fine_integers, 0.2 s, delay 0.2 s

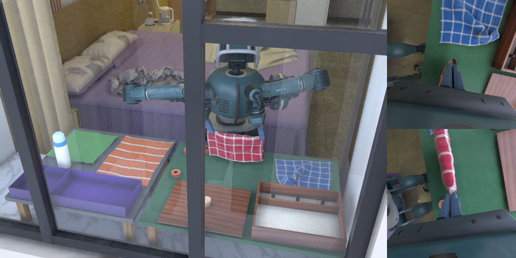R 338 -133 148, 10 41 -90, 97 -23 0, 2. L 395 82 147, 6 24 -97, 97 -25 0, 2. Base. Camera 1857 -214 1053, -86 0 -51, 1 100 -1
33824,-13311,14777,-22199,-17468,-4915,204,39490,8197,14663,-23515,-18231,-2916,207,0,0,0

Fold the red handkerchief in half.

33815,-13336,14769,-22200,-17471,-4914,518,39495,8210,14641,-23510,-18209,-2893,429,12,-5,-1
